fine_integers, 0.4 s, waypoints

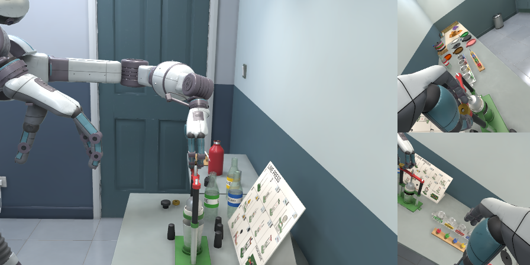R 432 -542 445, 0 0 -100, 100 0 0, 119, tips 21 -14 152, 30 130 154, 6 130 155. L 729 -98 294, 0 1 -100, -8 100 1, 27, tips 22 -33 154, 30 -80 154, 6 -81 155. Base. Camera 658 -1318 702, 7 97 -25, 100 -6 4
43217,-54152,44534,-22204,-22224,-12,11900,2127,-1356,15192,2996,12957,15361,573,13025,15452,72888,-9778,29376,-1297,31379,86,2668,2217,-3335,15356,3009,-8017,15397,578,-8070,15458,0,0,0

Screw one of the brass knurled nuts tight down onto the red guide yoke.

43216,-54235,44475,-22206,-22222,-2,11900,2125,-1353,15192,2996,12954,15362,572,13023,15453,72890,-10013,29322,-9772,29868,-18,3344,2188,-3014,15304,3008,-8455,15446,579,-8485,15456,6,2,3
